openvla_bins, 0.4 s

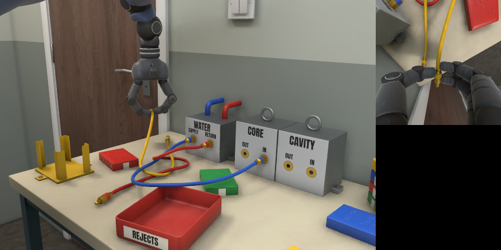R -113 -32 1141, 0 96 27, -99 4 -15, 6, tips 0 -16 157, 15 11 159, -15 15 159. Camera 362, 0 -97 -26

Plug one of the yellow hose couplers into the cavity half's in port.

152 76 77 128 160 136 0 128 128 128 128 128 128 128 128 128
